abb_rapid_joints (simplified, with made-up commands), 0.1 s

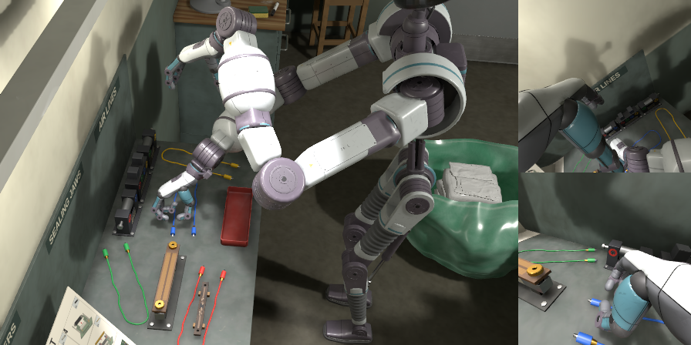R joints 63 3 -76 72 29 -49 73, 709 323 39, -8 43 -90, 98 18 0, 11, tips 24 36 133, 26 80 135, 8 54 93. L joints 83 44 -47 117 57 -105 54, 653 173 484, 0 0 -100, -100 0 0, 119, tips 22 14 152, 30 -130 154, 6 -130 154. Torso joints 554. Base. Camera 327 1558 1464, 7 -73 -68, -99 -14 5
T_ROB_R: MoveAbsJ [63.4,2.8,-76.4,71.8,29.0,-48.7,72.6], v10, fine, tool0;
T_ROB_R: g_MoveTo 10.9;
T_ROB_R: Set_thumb [24.2,35.9,133.1];
T_ROB_R: Set_index [26.1,80.4,135.0];
T_ROB_R: Set_middle [8.4,54.0,93.3];
T_ROB_L: MoveAbsJ [83.2,44.1,-47.1,116.6,57.2,-104.5,53.7], v10, fine, tool0;
T_ROB_L: g_MoveTo 119.0;
T_ROB_L: Set_thumb [21.5,13.6,151.9];
T_ROB_L: Set_index [29.9,-129.6,153.6];
T_ROB_L: Set_middle [5.8,-130.1,154.5];
Set_torso [554.2];
Set_base [0.0,0.0,0.0];

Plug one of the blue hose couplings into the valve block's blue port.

T_ROB_R: MoveAbsJ [63.2,2.8,-76.4,71.6,29.0,-48.4,72.5], v30, fine, tool0;
T_ROB_R: g_MoveTo 10.6;
T_ROB_R: Set_thumb [24.1,36.1,133.1];
T_ROB_R: Set_index [26.1,80.3,134.9];
T_ROB_R: Set_middle [9.1,54.1,93.0];
T_ROB_L: MoveAbsJ [83.2,44.1,-47.1,116.6,57.2,-104.5,53.8], v10, fine, tool0;
